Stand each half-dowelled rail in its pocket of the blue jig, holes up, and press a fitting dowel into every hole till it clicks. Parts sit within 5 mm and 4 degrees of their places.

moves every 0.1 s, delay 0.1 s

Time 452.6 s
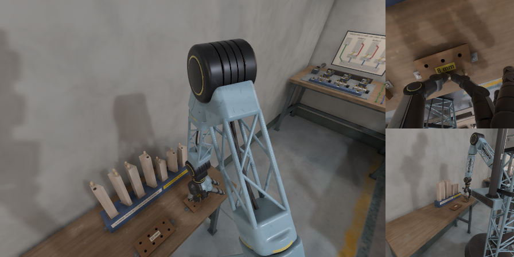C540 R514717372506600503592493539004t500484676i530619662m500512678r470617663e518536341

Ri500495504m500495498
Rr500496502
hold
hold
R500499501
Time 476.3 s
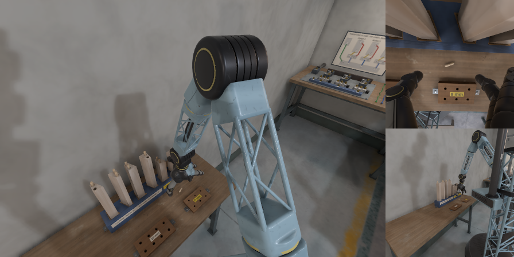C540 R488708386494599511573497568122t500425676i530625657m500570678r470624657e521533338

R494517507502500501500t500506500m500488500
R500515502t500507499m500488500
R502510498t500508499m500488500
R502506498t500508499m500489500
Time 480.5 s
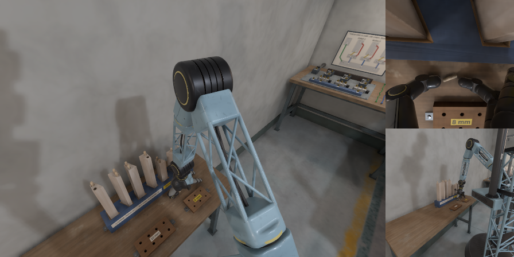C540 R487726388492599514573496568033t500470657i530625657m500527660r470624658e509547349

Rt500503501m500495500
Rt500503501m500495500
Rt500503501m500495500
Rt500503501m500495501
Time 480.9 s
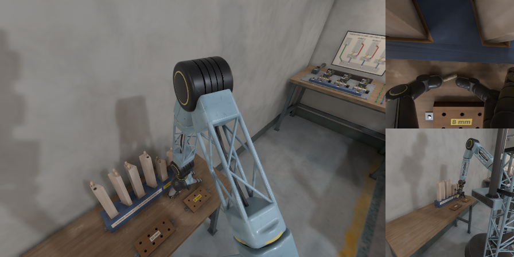C540 R487726388492599514573496568026t500472657i530625657m500522660r470624658e509547349

Rt500503501m500495501
Rt500504501m500495500
Rt500504501m500495500
Rt500504501m500495500
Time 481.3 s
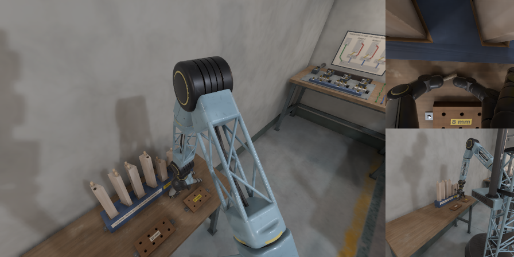C540 R487726388493599514573496568016t500476657i530625657m500515660r470624658e509547349

Rt500504501m500495500
Rt500504501m500495500
Rt500504501m500495500
Rt500504501m500496500
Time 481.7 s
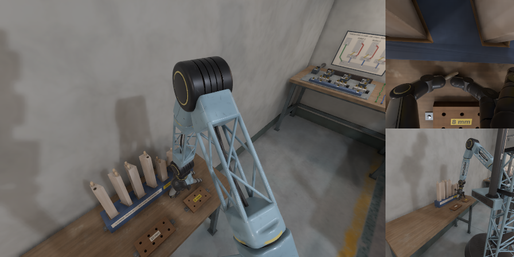C540 R487726388493599514573496568007t500480657i530625657m500510660r470624658e509547349

Rt500504501
Rt500504501
Rt500504500
Rt500504500
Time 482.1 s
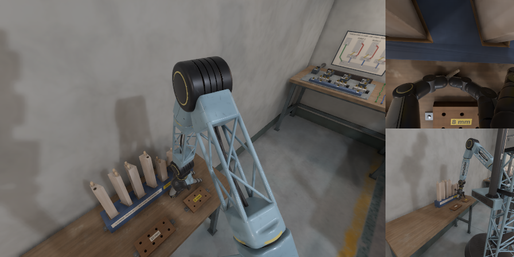C540 R487726388493599514573496568000t500485657i530625657m500507660r470624658e508547349

Rt500504500
Rt500504501
Rt500504501
Rt500504501
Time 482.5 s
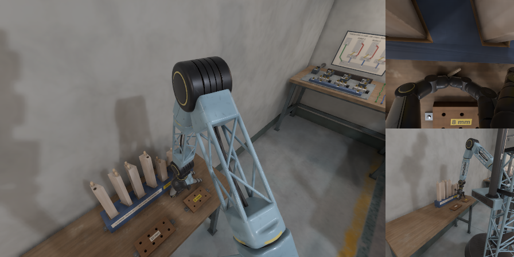C540 R487726388493599514573496568000t500488657i530625657m500508660r470624658e508547349

Rt500500499i500499501m500497499r500501499
Rt500501499i500496504m500494497r500497502
Ri500492506r500493506
Ri500492507r500492506
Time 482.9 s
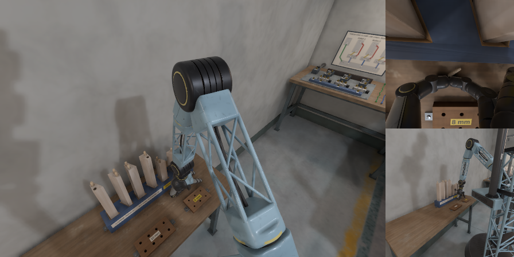C540 R487726388493599514573496568000t500488657i530623659m500507660r470620661e508547349

Ri500492506r500494505
Rt500502499i500492506r500494505
Ri500493505r500494504
Ri500493505r500494504
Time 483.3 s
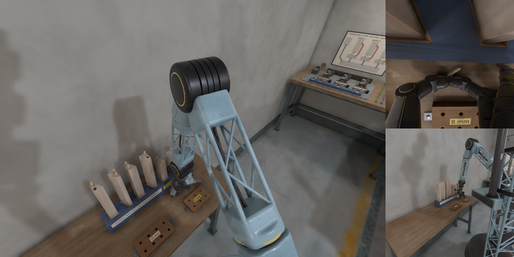C540 R487726388494599515573495568000t500488657i530612667m500507660r470617663e507547348

R500500499i500494504
R499499497r500492506
R499499492i500498501m500496498
R498500487t500501500i500501499m500497499r500493505
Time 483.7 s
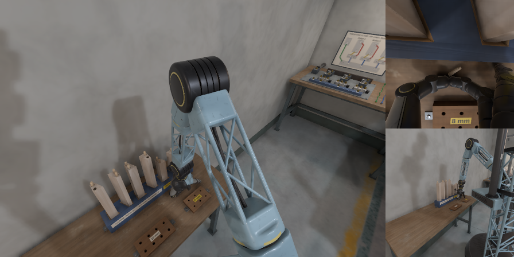C540 R487726387494599515573495568000t500488657i530606671m500507660r470615665e507547348

R498500486t500501500i500502498m500498499r500497502
R498501488t500500499r500499500
R500501492t500500499i500502498r500499501
R500501495i500502499r500497502
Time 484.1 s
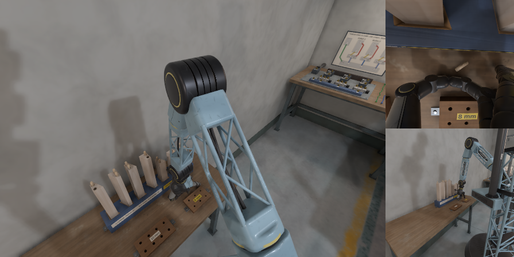C540 R486725382494599515573495568000t500487657i530608670m500507660r470615665e504546345

Ri500502499
Rr500499500
Rr500498501
Rt500501500r500496502
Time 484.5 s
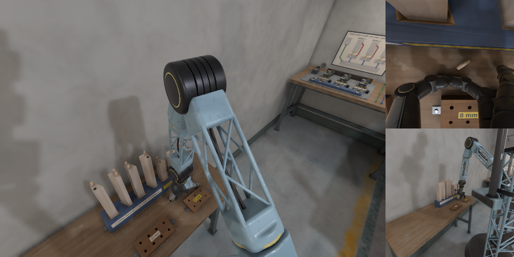C540 R486725382493599514573495568000t500487657i530610668m500507660r470615664e504546345

Ri500501499r500496503
Rt500498500i500505496m500502499r500501500
Rt500495500i500511492m500508500r500504497
Rt500493500i500513491m500511500r500505496
Ri500510492r500506494
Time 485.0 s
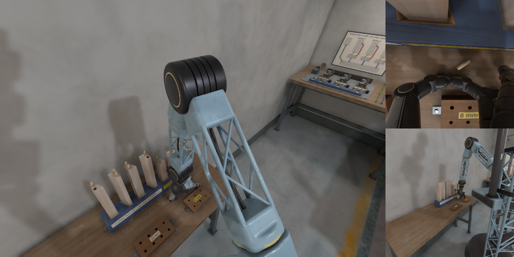C540 R486725381493599514573495568000t500485657i530614665m500509659r470617663e504546345

Rt500497501i500505495m500505501r500505496
Ri500502498r500506495
Ri500503497r500507494
Ri500503497
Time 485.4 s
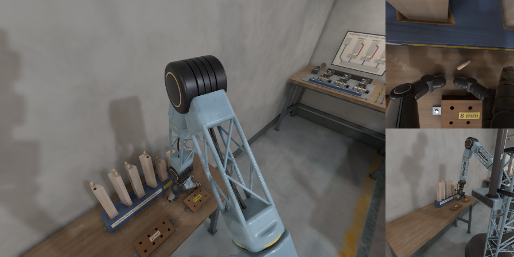C540 R486726381493599514573496568014t500480658i530620661m500518660r470621661e505546346

Ri500505496
hold
Ri500505496
Ri500504496
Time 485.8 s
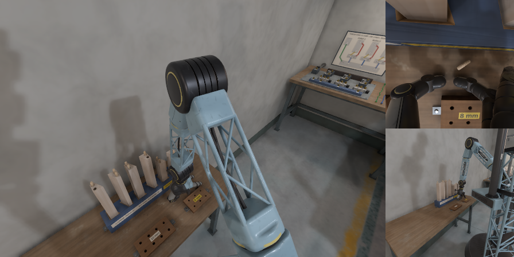C540 R486726382493599514573496568014t500480658i530622659m500518660r470625657e505546346

R500499500i500502498
R500494500
R500488500
R500484500
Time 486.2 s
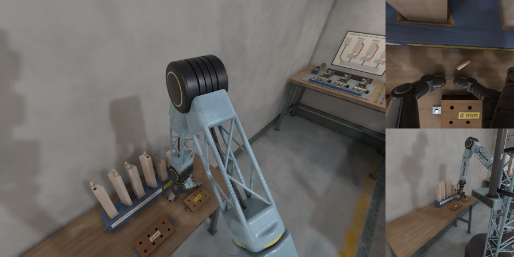C540 R486724381493599514573496568014t500480658i530625657m500518660r470625657e506544344

R500483500
R500485500
R500488500
hold
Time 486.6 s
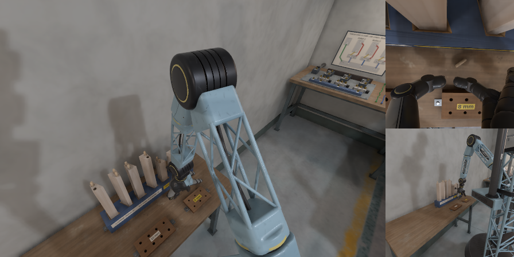C540 R486718382493599514573496568014t500480658i530625657m500518660r470625657e510540341

hold
R500500500
hold
hold
hold
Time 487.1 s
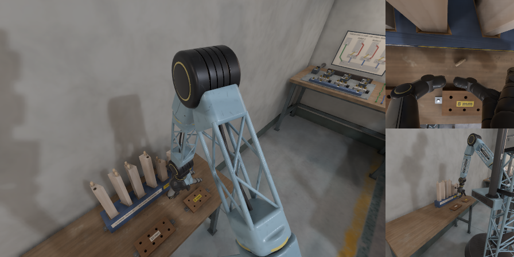C540 R486717381493599514573496568014t500480658i530625657m500518660r470625657e510539341

R502498504502504500500t500498500m500502500
R503495509504508500500t500494500m500506500
R501493515507512499500t500493500m500507500
R500492519508515499500
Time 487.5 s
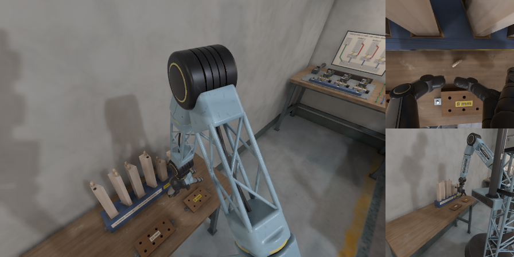C540 R487715385494598519580493560023t500476658i530625657m500522660r470625657e505539337

R496491519509514499500
R494492516508511499500
R493498511506507499500
R497506505
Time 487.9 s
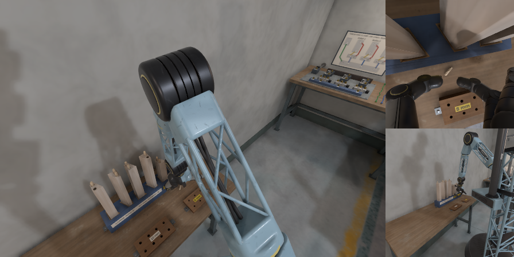C540 R485712392499596529588487546028t500473658i530625657m500525661r470625657e493539329

R501510500
R503509498501500500500
R501505499
hold
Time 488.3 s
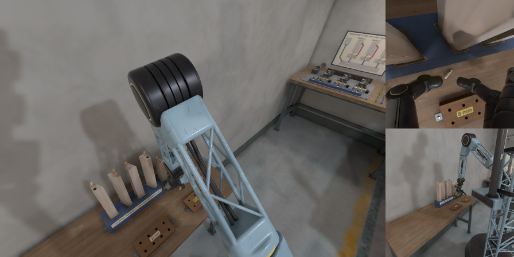C540 R486716392499595530588486545028t500473658i530625657m500525661r470625657e490542330

hold
R500500499
hold
hold
R501505500
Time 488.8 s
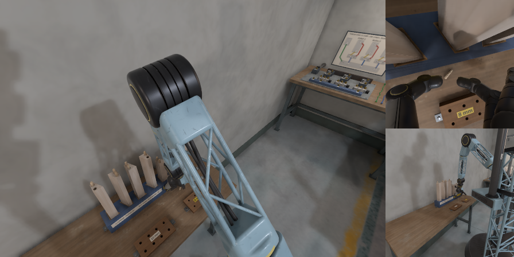C540 R486716391499595531588486545028t500473658i530625657m500525661r470625657e490542330

R501511500
R501516500
R500516500e487514505
R501514499e487513504
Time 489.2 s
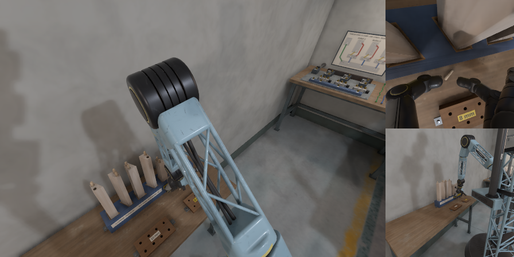C540 R486721391499595531588486545028t500473658i530625657m500525661r470625657e487547333

R500513499e489512505
R501510500e494509505
R502507499e496506503
R502504499e498504502
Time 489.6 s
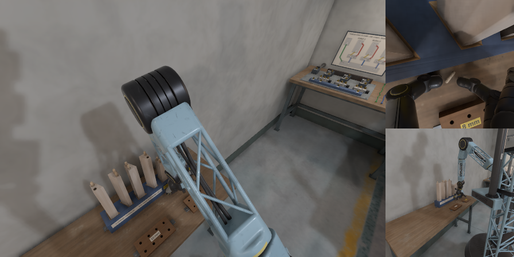C540 R486725391499595531588487545028t500474657i530625657m500525661r470625657e484550334

R502504499500500499500e497503501
hold
hold
Rt500498503
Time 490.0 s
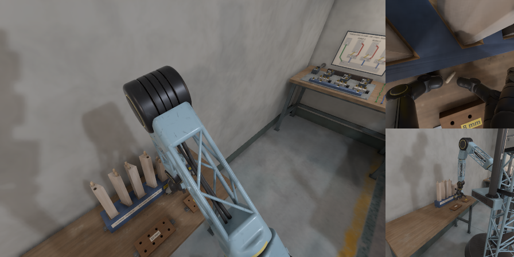C540 R486725391499595530589487545027t500474656i530625657m500525661r470625657e485550335

hold
R502502500
R502501500t500498503
R501501502t500498503
R500501504
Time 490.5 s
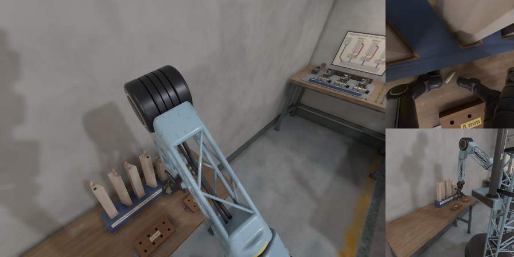C540 R486725391499595530589487545028t500473658i530625657m500525661r470625657e485549335

R500502504
R500503503
Rt500501501m500498499
Rt500504500m500494499
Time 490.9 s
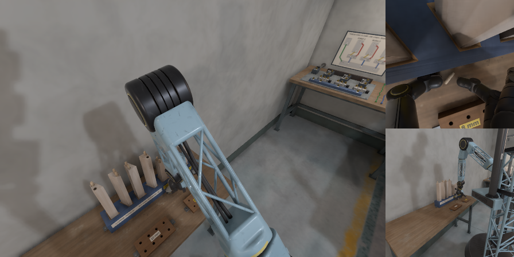C540 R486725392499595530588487545028t500473658i530625657m500525660r470625657e486550336

Rt500504500
Rt500504500m500495500
Rm500496501
Rt500502501m500496501
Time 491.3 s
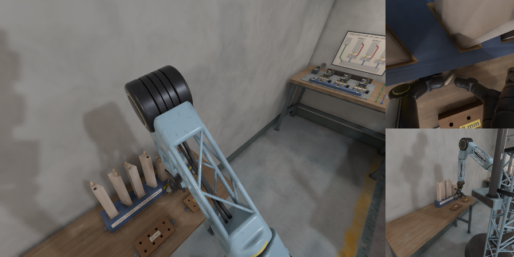C540 R486725392499595530588486545018t500478657i530625657m500519660r470625657e485550335

Rt500502501m500495500
Rt500503501m500494500
Rt500503501m500494500
Rt500504501m500495500
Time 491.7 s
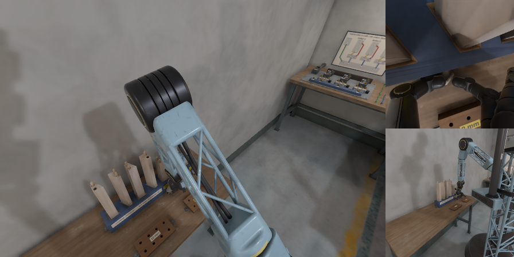C540 R486725392499595530588486545010t500480657i530625657m500513660r470625657e485550335

Rm500494500
Rt500504501
Rt500504501
Rt500504500
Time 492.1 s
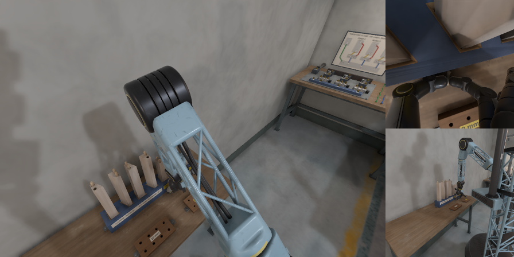C540 R486725392499595530588486545001t500484658i530625657m500508661r470625657e485550335

Rt500500499i500499501m500496497r500499500
Rt500501499i500493506m500493496r500496504
Rr500492506
Rt500502499i500493506r500492506
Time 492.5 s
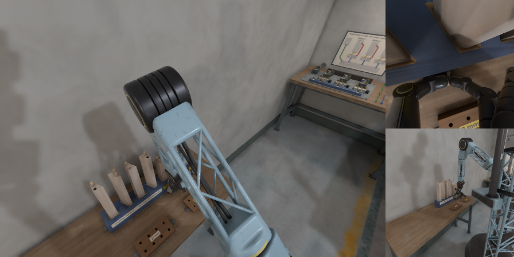C540 R486725393499595531588486545001t500484657i530620661m500508661r470621660e485550335

Ri500492506r500492506
Ri500492506r500492506
Ri500492506r500492505
Ri500492505r500492505
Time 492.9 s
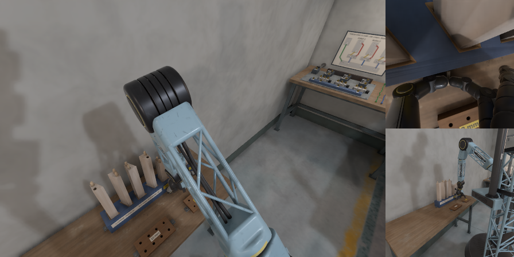C540 R486725393499595531588486545001t500484657i530612667m500508661r470611667e485550335

Rr500492505
Ri500497502r500493504
R500500500i500496502r500493504
R500499499500499500500
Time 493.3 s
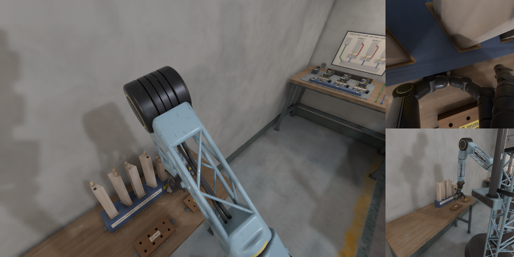C540 R486725393500595531588486545001t500484657i530607671m500508661r470605671e485550335

R502499496499497500500
R504500493497494500500i500497501
R506500491496492500500
R508500490496492501500
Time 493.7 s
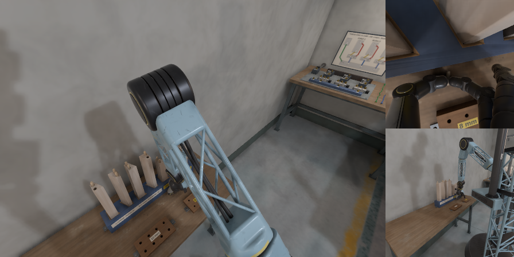C540 R487725390499596528585486551000t500484658i530601673m500507661r470602673e488549337

R507500489496492501500
R508500491496492501500
R506501493497493501500
R505501494497495501500
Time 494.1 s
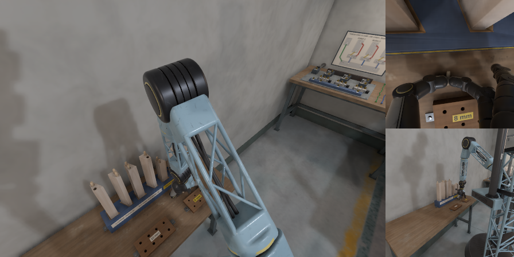C540 R490725386496597524578488561000t500484658i530601673m500507661r470602673e495546340

R504501494497497501500
R504501496498498502500
hold
R502502498
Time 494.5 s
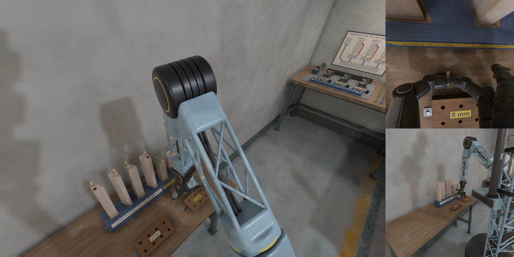C540 R491724385494597522575490566000t500484658i530601673m500507661r470602673e499546341

hold
hold
R502501499t500502499i500499500m500495497r500498501
Rt500501500i500499500m500498499r500499500
Rt500499500i500501500m500501500r500501500
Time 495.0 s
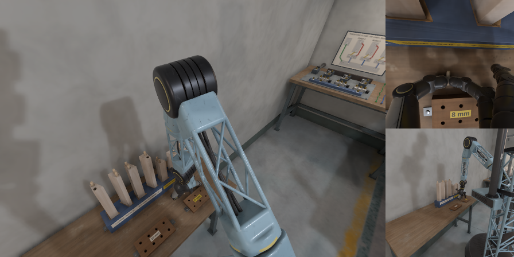C540 R491724385494597522575490566001t500484658i530600673m500507661r470602672e499546342

R502500499i500501500r500500501
Rt500498500m500502500r500499501
R501499500499501500500m500502500r500498501
R499499501497501499500t500496500m500504500r500497501
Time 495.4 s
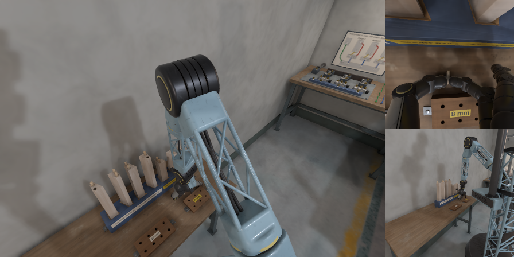C540 R491724385494598521575490565003t500482658i530601673m500509661r470605671e500545342

R496499503495501498500t500494500i500508496m500508500r500504497
R496500505494501497500t500493500i500515491m500511500r500507496
R495500505495501496500t500496500i500516489r500517488
R497500503496501497500i500514490
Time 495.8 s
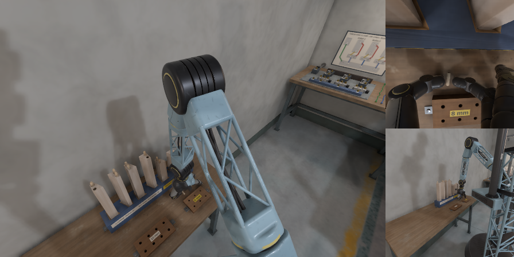C540 R490724386499599514575491565019t500476658i530613666m500518661r470612667e504546345

Rt500501500i500510492r500512491
Ri500507494r500507495
Ri500503497m500500499
Rt500501500i500505496r500501499
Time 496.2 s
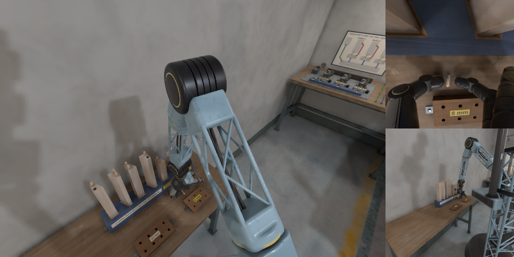C540 R489724386500599513575492565020t500477658i530620661m500520660r470624658e505546346

Ri500503497
Ri500504496r500502498
R500502500500502500500
R500503501500503501500
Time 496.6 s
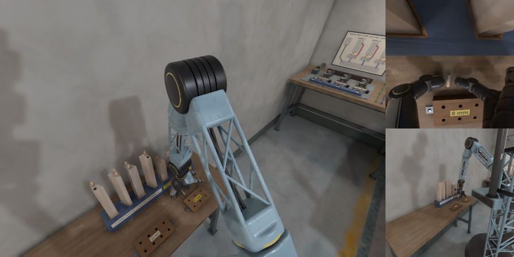C540 R489724387500599512576492564020t500477658i530624657m500520660r470623659e504546346

R500504501500503501500r500503497
R500503500
hold
hold
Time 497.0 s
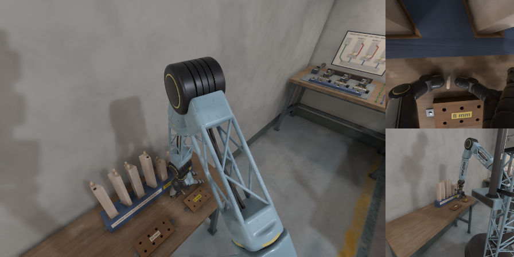C540 R489726387500599512578493562019t500478657i530625657m500520660r470622659e504547346

hold
R500501500
R500502500t500500501
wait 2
Rt500502501m500497500r500502498
Rt500504501m500495501
hold
